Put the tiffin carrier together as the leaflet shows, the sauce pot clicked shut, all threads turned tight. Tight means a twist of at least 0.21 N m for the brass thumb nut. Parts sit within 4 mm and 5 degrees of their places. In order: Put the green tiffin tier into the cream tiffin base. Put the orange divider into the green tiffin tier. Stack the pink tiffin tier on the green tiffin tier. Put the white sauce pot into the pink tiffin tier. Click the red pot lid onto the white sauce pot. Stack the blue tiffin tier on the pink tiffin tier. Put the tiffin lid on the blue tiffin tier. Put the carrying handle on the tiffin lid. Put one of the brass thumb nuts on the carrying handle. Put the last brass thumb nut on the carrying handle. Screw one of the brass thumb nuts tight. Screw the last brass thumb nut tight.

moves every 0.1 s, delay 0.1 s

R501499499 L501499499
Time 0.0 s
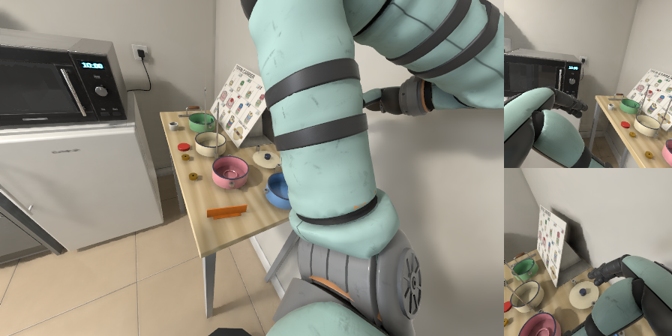C539 R549528340421558518537522590081t513490603i518589604m503590605e506490307 L412533274564555554558512420081t513510603i518411604m503411605e388558174 E448532

R501497499 L501496499
R502492498e499498503 L502490498e502487495
R503485498e500492504 L503484498e504476491
R503480498501500501500e499487503 L503479498501500501500e506471491
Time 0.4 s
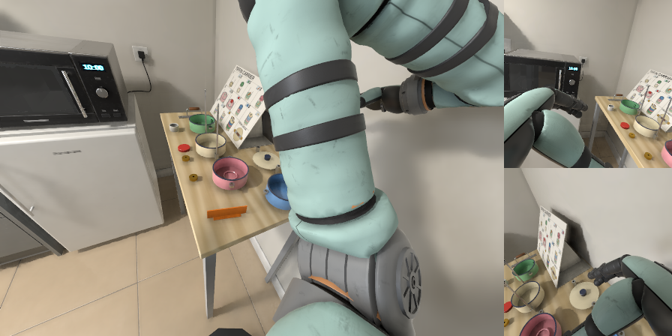C539 R548528341421558518537522591081t513490603i518589604m503590605e505492308 L411532275564555554558512420081t513510603i518411604m503411605e388556173 E448532

R503476498e498486501 L503475498e507470493
R502472498e497486500 L501472498e506468496
R500475499e497487500 L500475499e506472498
R500477500e497487500 L500477500e506475499
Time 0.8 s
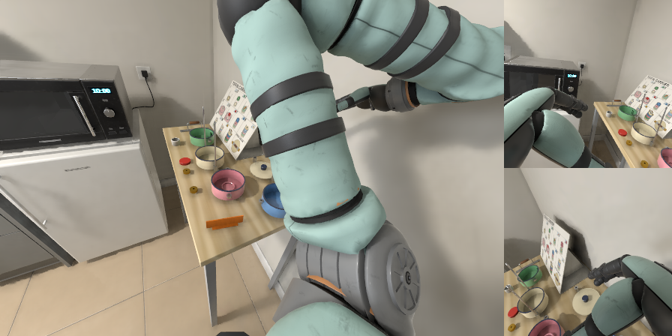C537 R542529345420558518536521591081t513490603i518589604m503590605e499496312 L406532278563555555558513420081t513510603i518411604m503411605e385553174 E448532

R500478500e498486499 L500478500e505476499
R501480500e498487500 L501480500e505478498
R501480499e498487500 L501480499e505478499
R501479499e498487500 L501479499e505478499
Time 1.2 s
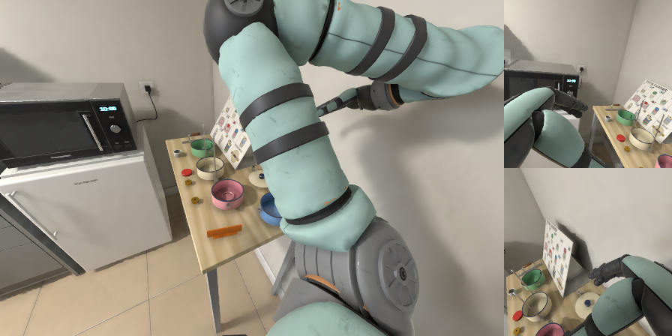C536 R538530348420558518536521591081t513490603i518589604m503590605e495499315 L402533281563555555559513420081t513510603i518411604m503411605e384553176 E448532

R501479500e498486500 L500479499e505478499
R500479500e498486500 L500480500e504478499
R500478499e497486500 L501479500e504477500
R500479500e498486500 L500479500e504478500
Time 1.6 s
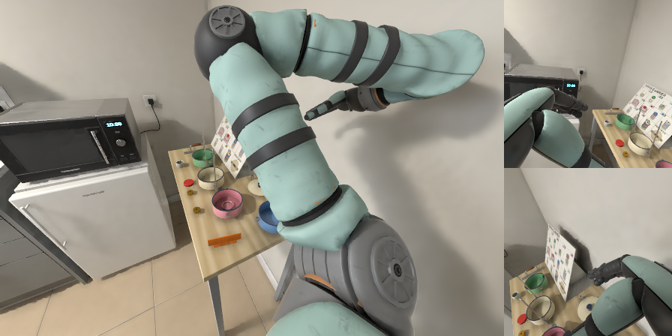C535 R534531351420557518536522591081t513490603i518589604m503590605e491503317 L399535284563555555559513420081t513510603i518411604m503411605e382553178 E448532

R501479500e498486500 L500479500e504478500
R501479500e498487500 L501480500e503478500
R500481500e498488500 L501482499e503480500
R500485500e497489502 L500485499e503482499
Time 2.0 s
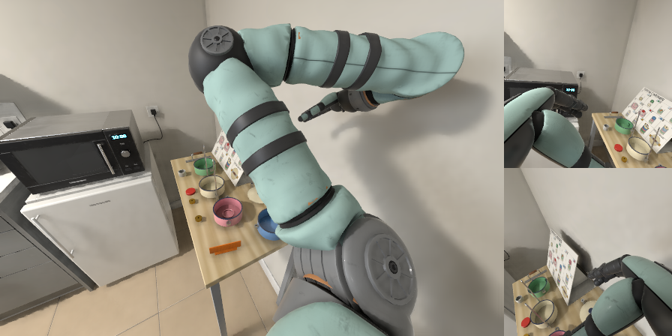C534 R531532354420557518536522591081t513490603i518589604m503590605e488505319 L396536287563555555559513420081t513510603i518411604m503411605e381553180 E448532

R500489499500500499500e498492503 L499490500499500500500e502486499
Le501492500
hold
R501499500
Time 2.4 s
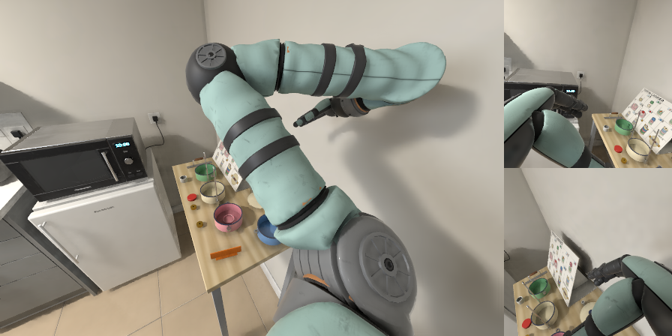C534 R530534355421558518536521591081t513490603i518589604m503590605e486508321 L394539288563555555559512420081t513510603i518411604m503411605e380554180 E448532

hold
hold
hold
B506503497
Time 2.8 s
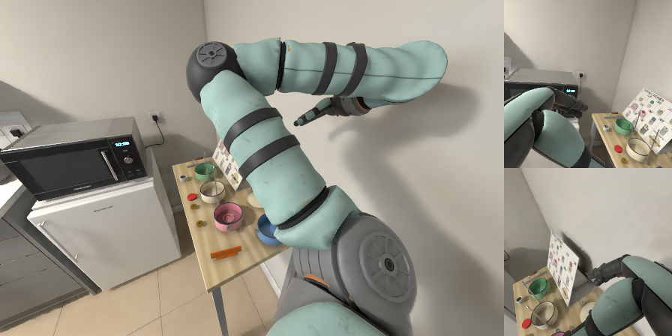C534 R530534355421558518536521591081t513490603i518589604m503590605e487508321 L394538288563555555559512420081t513510603i518411604m503411605e381554180 E448532

B517508493
L497500500500500499500 B528513488
B537517484
L489502502 B546521480
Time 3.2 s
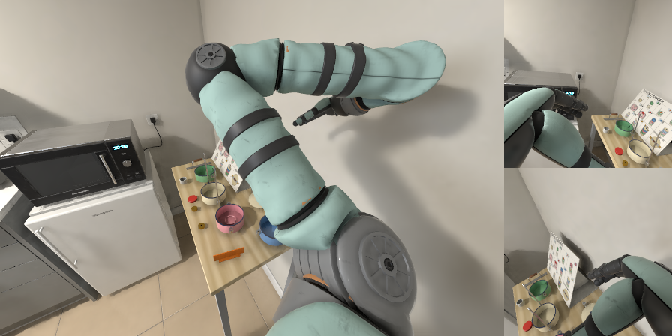C534 R529534355420558518536521591081t513490603i518589604m503590605e483508322 L393538288563555555559513420081t513510603i518411604m503411605e378554181 E448532

B553524477
B556525475
L501498500 B556525475
B555525476
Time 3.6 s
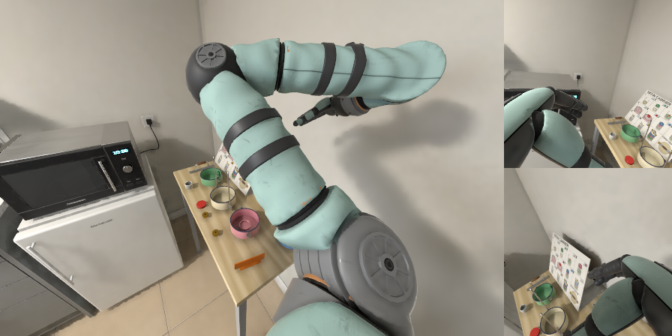C534 R530534355421558518536521591081t513490603i518589604m503590605e487508321 L394538288563555555559512420081t513510603i518411604m503411605e382554180 E448532

B551523478
B544520481
B535516485
B525512489
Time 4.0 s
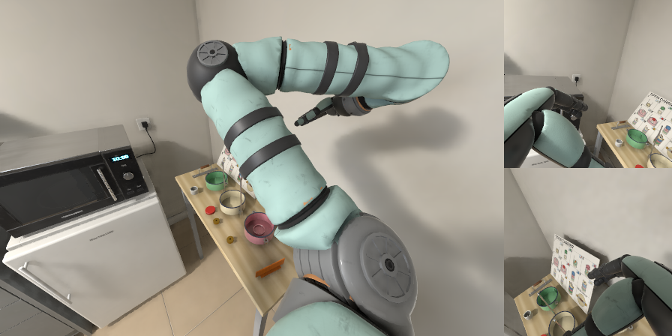C534 R531534354421559518536521591081t513490603i518589604m503590605e489507320 L395539287564555555559512420081t513510603i518411604m503411605e383553179 E448532

B514507494
B505503497
B501502494
B503504488
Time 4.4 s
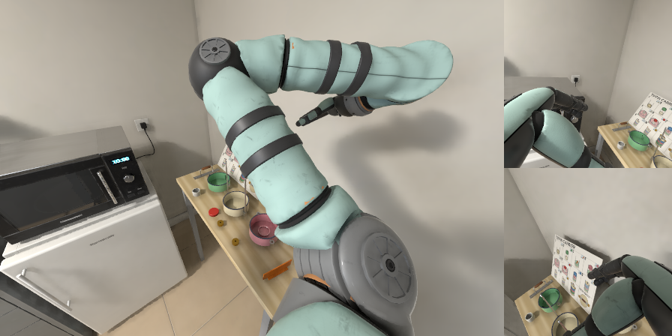C534 R531534354421558518536521591081t513490603i518589604m503590605e488507321 L395538287563555555559512420081t513510603i518411604m503411605e381553179 E448532

B506506481
B508508474
B510511467
B513514461
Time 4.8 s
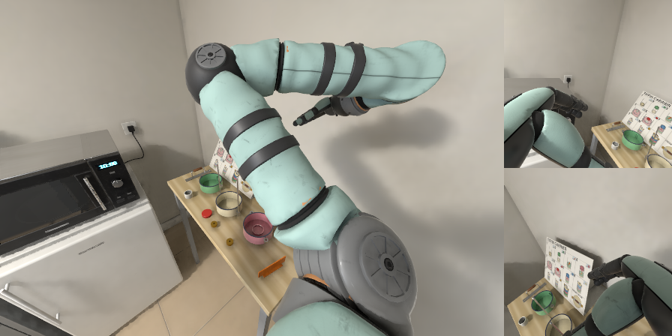C534 R530534355421558517536521591081t513490603i518589604m503590605e486508321 L394538288563555555559512420081t513510603i518411604m503411605e380554180 E448532

B515515456
B516517450
B517518444
B520520439
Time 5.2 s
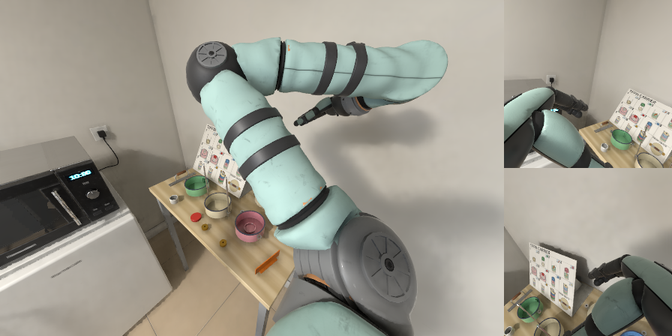C534 R530534355421558518536521591081t513490603i518589604m503590605e486508321 L394538288563555555559512420081t513510603i518411604m503411605e380554180 E448532

B522522435
B523523431
B524524427
B525525424
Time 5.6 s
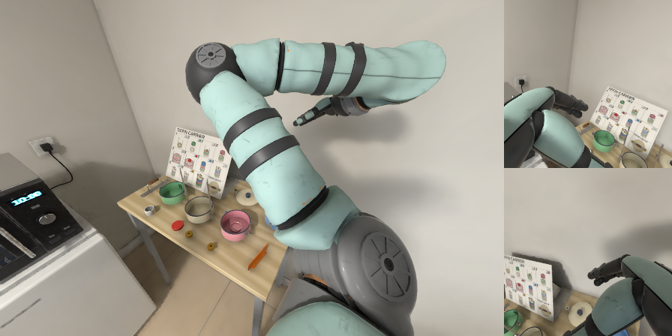C534 R530534355421558518536521591081t513490603i518589604m503590605e486508321 L394538288563555555559512420081t513510603i518411604m503411605e381554181 E448532

B526526422
B527526420
B528527418
B528527417
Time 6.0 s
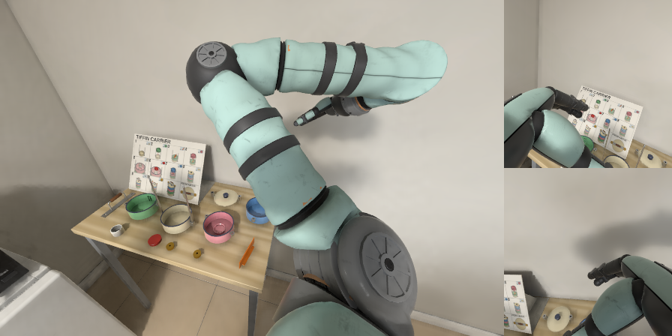C534 R530534355421558518536521591081t513490603i518589604m503590605e486508321 L394538288563555555559512420081t513510603i518411604m503411605e380554181 E448532

B528527416
B528527416
B528527417
B528527419
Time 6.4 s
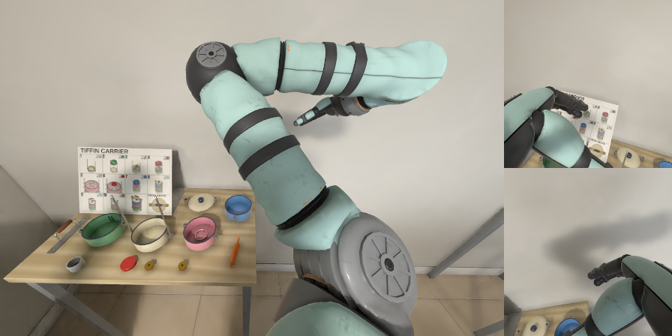C534 R530534355421558518536521591081t513490603i518589604m503590605e487508321 L394538288563555555559512420081t513510603i518411604m503411605e381554181 E448532

B527526420
B526525422
B525525425
B524524428
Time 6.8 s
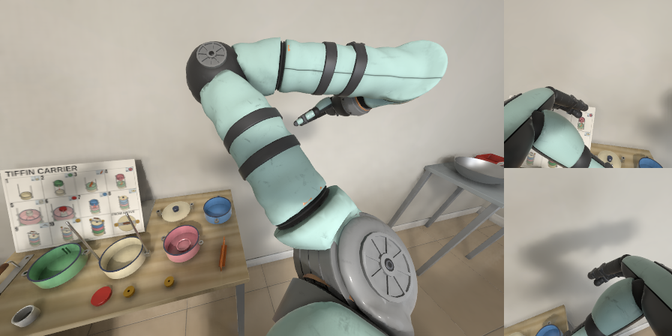C534 R530534355421558518536521591081t513490603i518589604m503590605e487508321 L394538288563555555559512420081t513510603i518411604m503411605e381554180 E448532

B523522433
B521521437
B519520441
B518518446
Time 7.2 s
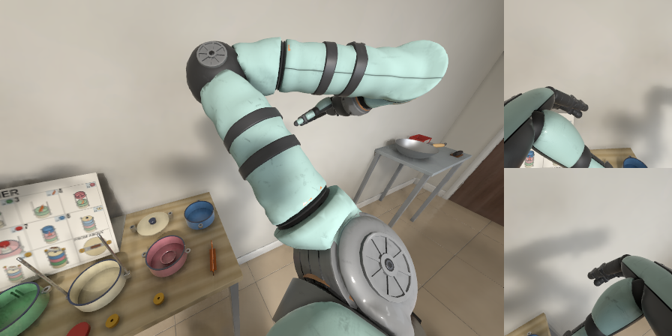C534 R530534355421558518536521591081t513490603i518589604m503590605e487508321 L394538288563555555559512420081t513510603i518411604m503411605e381553180 E448532

B516516451
B514514457
B512513463
B510511470
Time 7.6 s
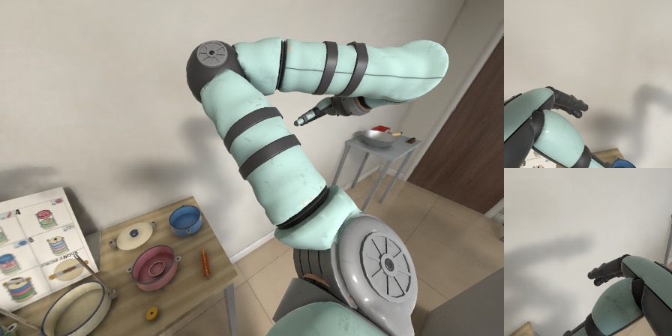C534 R530534354421558518536521591081t513490603i518589604m503590605e487508321 L394538288563555555559512420081t513510603i518411604m503411605e381553180 E448532

B508508476
B505506482
B503504489
hold
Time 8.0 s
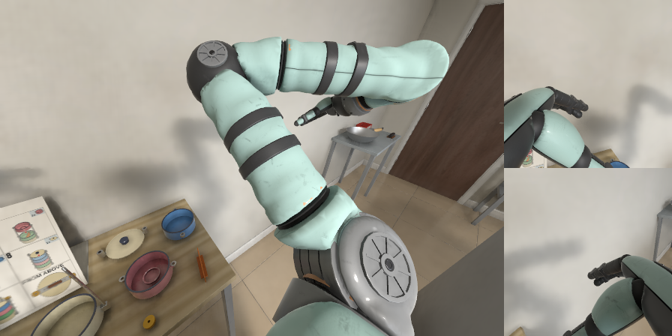C534 R530534354421558518536521591081t513490603i518589604m503590605e487507321 L394538288563555555559512420081t513510603i518411604m503411605e381553180 E448532

hold
hold
hold
hold
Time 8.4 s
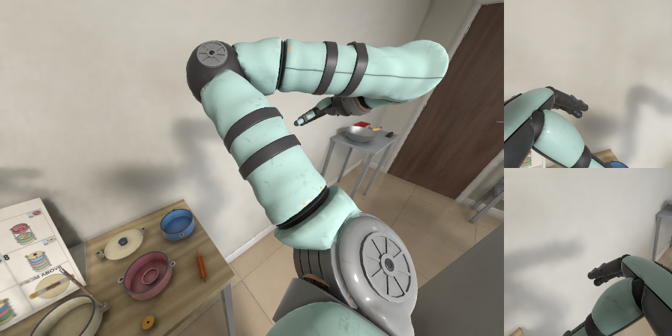C534 R530534355421558518536521591081t513490603i518589604m503590605e486508321 L394538288563555555559512420081t513510603i518411604m503411605e380553180 E448532

hold
hold
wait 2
E502500
E515503
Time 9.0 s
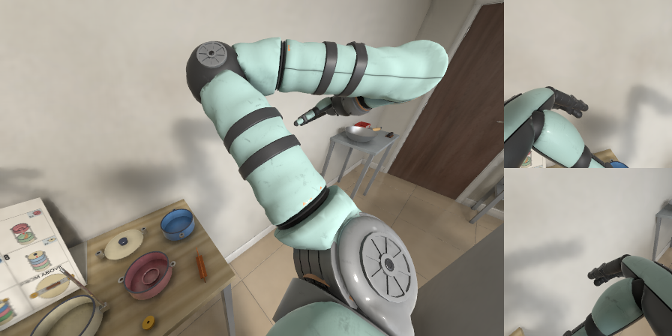C534 R530534355421558518536521591081t513490603i518589604m503590605e487508321 L394538288563555555559512420081t513510603i518411604m503411605e381553180 E448532

E541509
E574516
E605522
E629527
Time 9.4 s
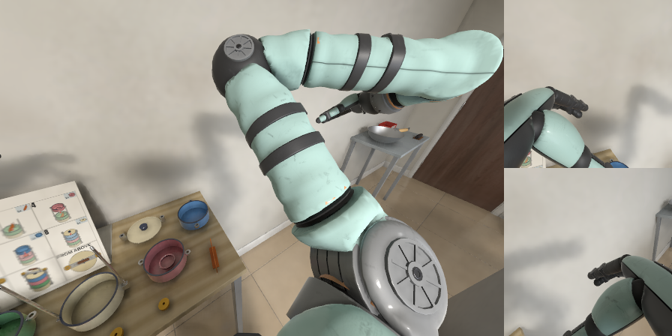C536 R555533346426558533553521582081t513490603i518589604m503590605e506507322 L408537308573555541542512410081t513510603i518411604m503411605e374552205 E460534

E644531
E649532
E642530
E624526
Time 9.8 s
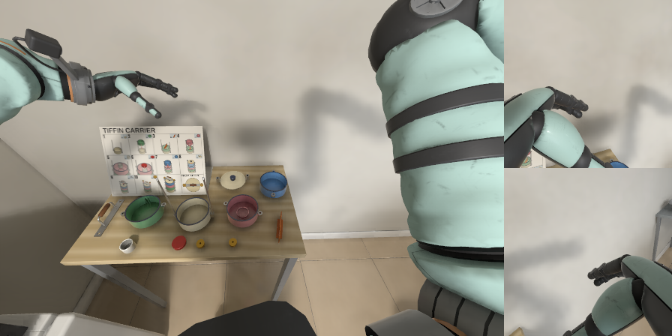C544 R613530293459558570591521536081t513490603i518589604m503590605e559504301 L472534346583555491482512402081t513510603i518411604m503411605e384549283 E495542

E595520
E561513
hold
hold
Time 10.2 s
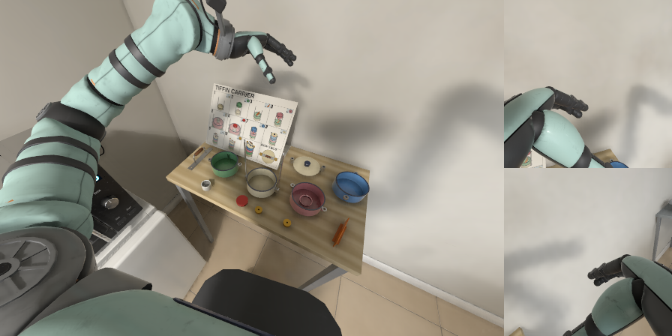C549 R629528246488558580598521499081t513490603i518589604m503590605e582502274 L518532349574555461446512416081t513510603i518411604m503411605e412548323 E517547

hold
hold
hold
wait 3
R500499496498501500500
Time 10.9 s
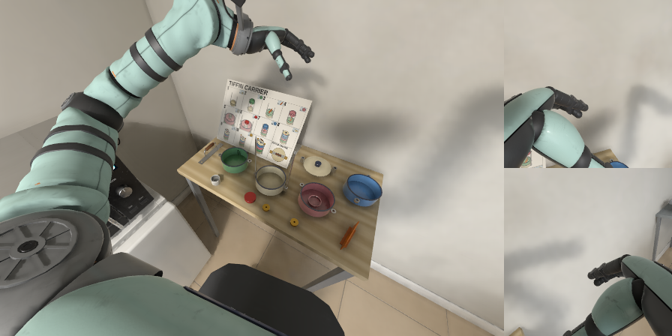C550 R629528240491558581598521495081t513490603i518589604m503590605e584502271 L523532348572555457443512419081t513510603i518411604m503411605e417548326 E520547

R500500491494502499500
R500500487491504499500
R499500483488505499500
R498500479484506500500e514518505
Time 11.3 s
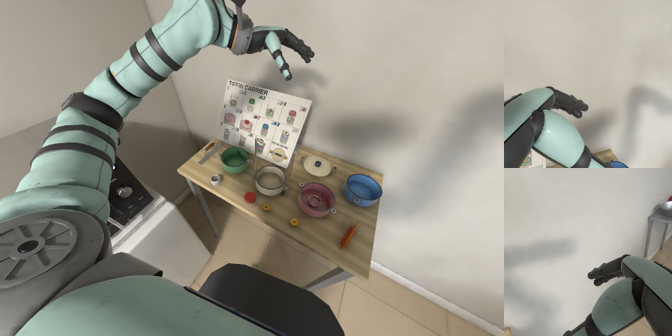C550 R630528236496566575597519488081t513490603i518589604m503590605e587505272 L523532348572555457443512419081t513510603i518411604m503411605e417548326 E520547

R496498476480507500500e517522505
R494496473476509500500e518525505
R490492471473510500500e520528504
R486488472470511501500e522532502
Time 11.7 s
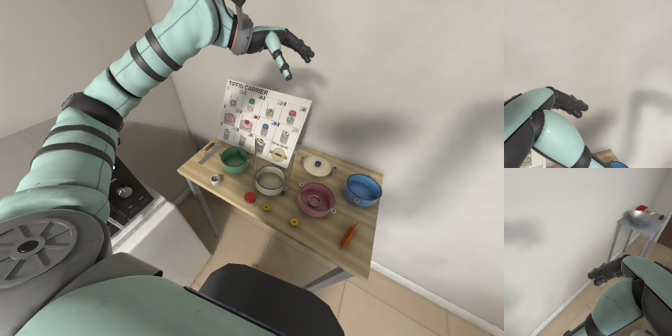C549 R628528225504587549595512471081t513490603i518589604m503590605e595515273 L523532348572555457443512419081t513510603i518411604m503411605e417548326 E520547

R481485474466513502500e524537499
R476480478463515503500e524540498
R470476486460517505500e523542495
R465473496457519506500e523545491
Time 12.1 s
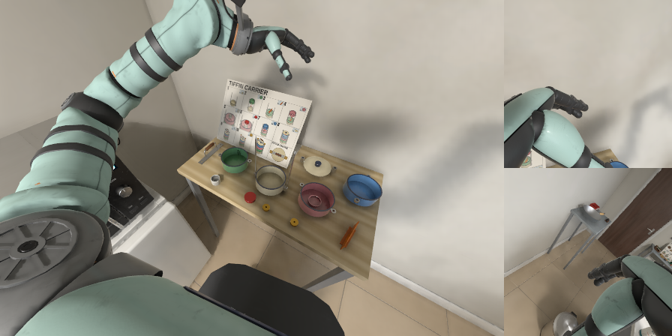C549 R619521213506600497586494450081t513490603i518589604m503590605e605532272 L523532348572555457443512419081t513510603i518411604m503411605e417547326 E520547

R460473509455521506500e524549486
R457476524454524507500e524551480
R455482540453527506500e523551474
R455495555451530505500e520552468
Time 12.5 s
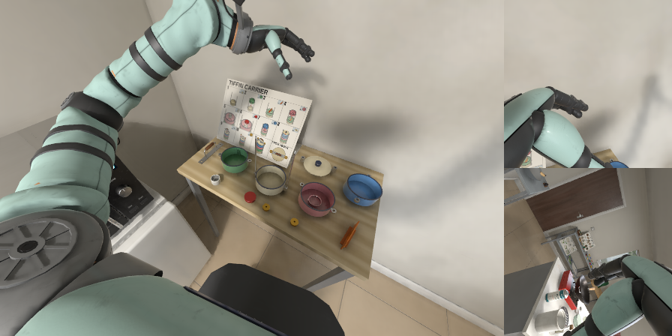C550 R603510216490580441571465439081t513490603i518589604m503590605e613547266 L523532348572555457443512419081t513510603i518411604m503411605e417547326 E520547

R455511569449533507500e517553463
R454526583445539514500e513552459
R456530591446547523500
R467519590455552527500
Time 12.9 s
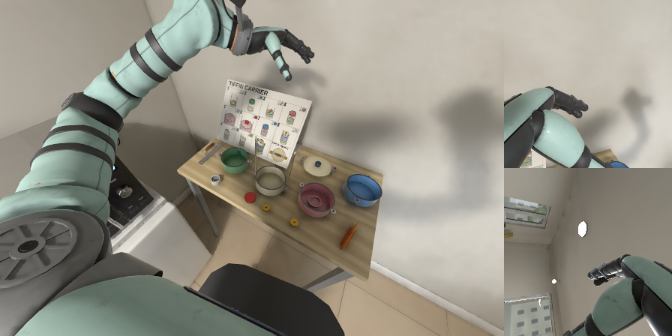C550 R579514251439503421551425458081t513490603i518589604m503590605e621575247 L523532348572555457443512419081t513510603i518411604m503411605e416548326 E520547

R480505588464552525500
R490500589467551521500e494520493
R497504591467548514500e493518497
R500513590465542505500e494513498
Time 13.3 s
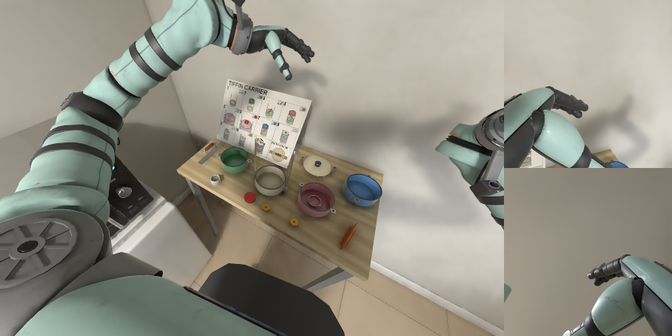C550 R570516287413452485550421463081t513490603i518589604m503590605e620582243 L523532348572555457443512419081t513510603i518411604m503411605e416547326 E520547

R498522584464535498500e495510499
R492528573464527493500e495507501
R485531561465519489500e496504504
R480531549466513487500e497500506
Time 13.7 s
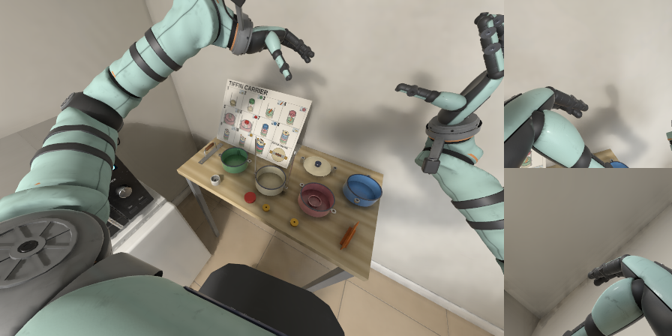C550 R568528330424469556532406491081t513490603i518589604m503590605e617586245 L523532348572555457443512419081t513510603i518411604m503411605e416548326 E520547

R478532540466510487500e497499507
R479533532467509487500e497497508
R483534525469508487500e497496509
R486534519471508486500e497496510
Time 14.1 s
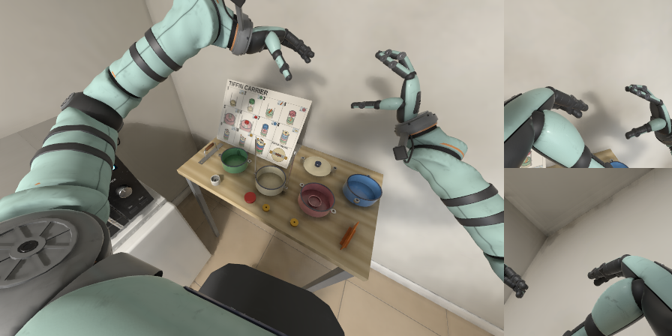C550 R560545348431515571515407535081t513490603i518589604m503590605e615586248 L523532348572555457443512419081t513510603i518411604m503411605e416548326 E520547

R491535513472509486500e497496510
R495534508474510487500e497495509
R498531503476510487500e498494509
R501528499478510487500e498494509
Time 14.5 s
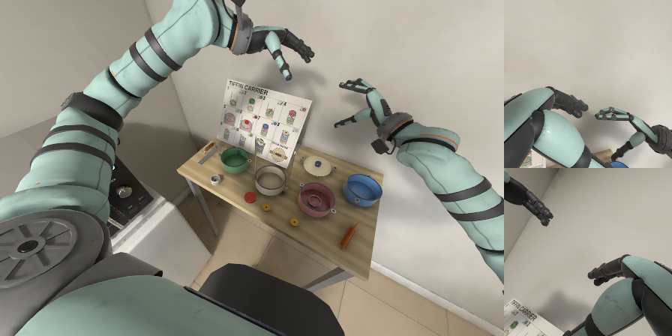C550 R557563353447555565506426567081t513490603i518589604m503590605e614584252 L523532348572555457443512419081t513510603i518411604m503411605e416548326 E520547

R504526496480510487500e497495509
R507522493482510487500e497495508
R509519492484510487500e497495508
R510516491486509487500e497495508
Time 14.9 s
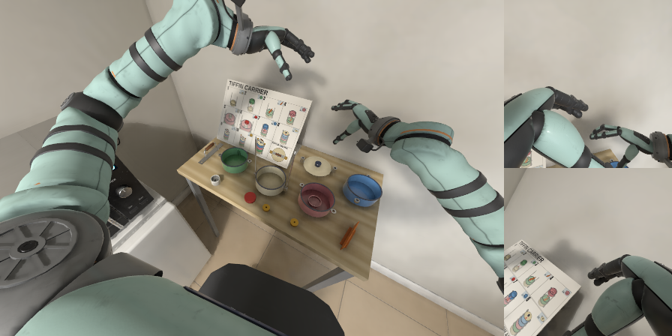C550 R560575351468580551506448585081t513490603i518589604m503590605e613583255 L523532348572555457443512419081t513510603i518411604m503411605e417547326 E520547

R510513490488509488500e498495507
R510510490490508489500e497496507
R510507491491507490500e497497506
R510504492493506491500e498497505
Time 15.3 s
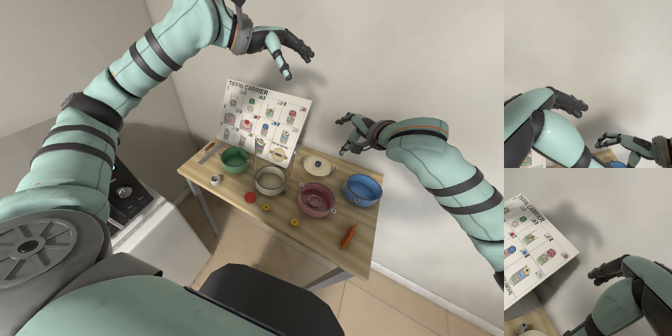C550 R565581347489591539509462592081t513490603i518589604m503590605e612581257 L523532348572555457443512419081t513510603i518411604m503411605e417547326 E520547

R508503493494505492500e498497505
R506502493496504494500e498498504
R505500494497503495500e498499503
R504499496498503496500
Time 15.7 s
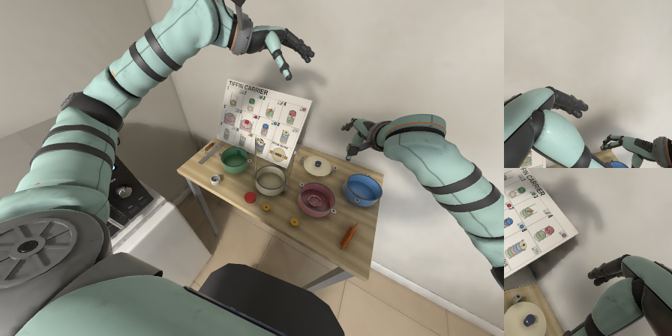C550 R569583344501595532512468594081t513490603i518589604m503590605e612580258 L523532348572555457443512419081t513510603i518411604m503411605e417547326 E520547

hold
R501499498
hold
hold
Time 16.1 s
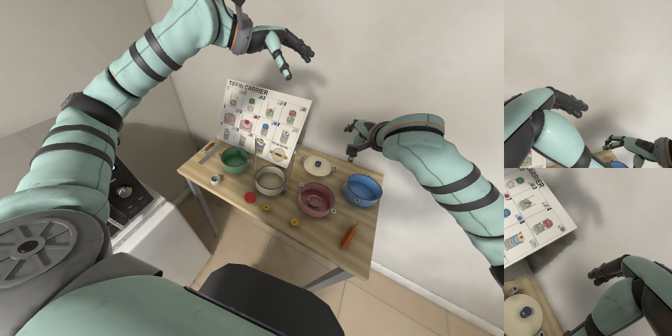C550 R570583344504595531513469594081t513490603i518589604m503590605e611580258 L523532348572555457443512419081t513510603i518411604m503411605e417547326 E520547

hold
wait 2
R499497498
hold
hold
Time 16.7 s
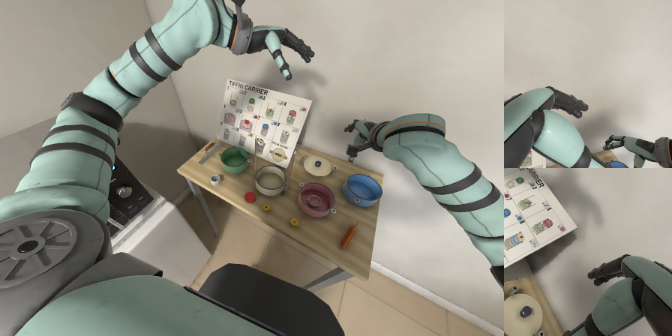C550 R570583343504595531513469594081t513490603i518589604m503590605e611580259 L523532348572555457443512419081t513510603i518411604m503411605e417547326 E520547

R500498498
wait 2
Le510518504
Le522536507
Le531541507
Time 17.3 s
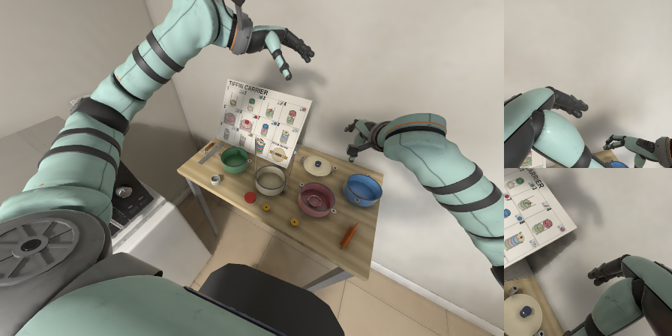C550 R570583343504595531513469594081t513490603i518589604m503590605e612580259 L523532348572555457443512419081t513510603i518411604m503411605e421555328 E520547

Le536539505
L501499498e541537502
Le546534499
Le549529496
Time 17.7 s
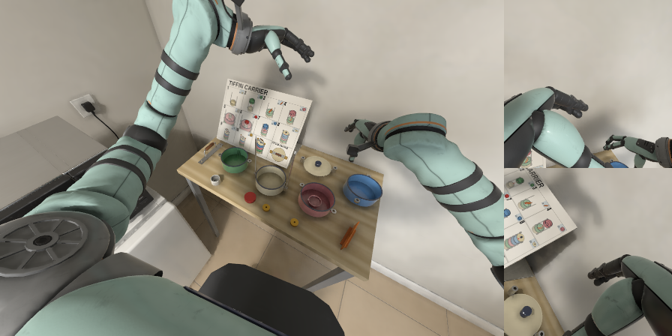C550 R570583343504595531513469594081t513490603i518589604m503590605e611580258 L523532348572555457443512419081t513510603i518411604m503411605e438571328 E520547

Le551523493
L501498498e553518491
Le543510491
L501499498
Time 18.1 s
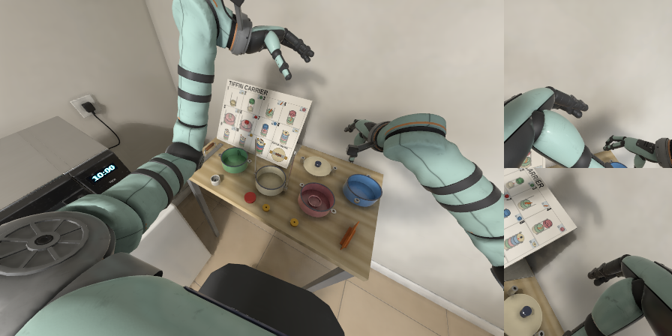C550 R570583343504595531513469594081t513490603i518589604m503590605e611580259 L523532348572554457443512419081t513510603i518411604m503411605e458579325 E520547

hold
hold
hold
L496496500t500498501i500502501m500502500
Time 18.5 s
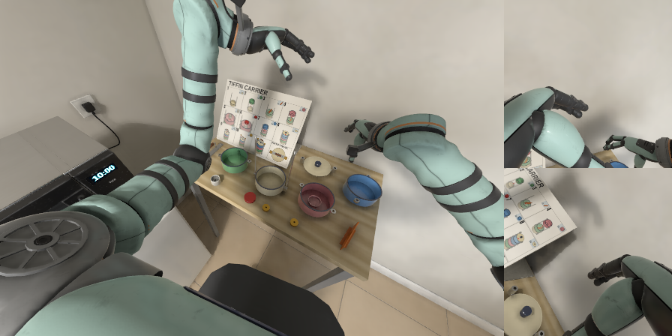C550 R570583343504595531513469594081t513490603i518589604m503590605e611580258 L523532348572555457443512419081t513510603i518411604m503411605e459579325 E520547

L493496502501500501500t500493501i500507501m500508500
L488506505504500503500t500489501i500511501m500512500e495503500
L482519507507501504500t500487500i500512500m500512500e491512497
L477529509509502506500t500488500i500511500m500512500e486518494
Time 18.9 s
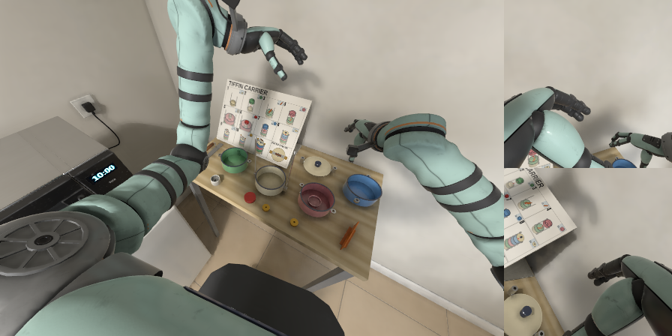C550 R570583343504595531513469594081t513490603i518589604m503590605e611580259 L518536350570560460442515420066t513500605i518422606m503421605e455581325 E520547

L474535511512502508500t500488500i500511500m500512500e485520492
L474538511512501508500t500487500i500512500m500512500e487523489
L475539510511501508500t500488500i500511500m500512500e489524487
L475540510510501507500t500495500i500502500m500501500e490523486
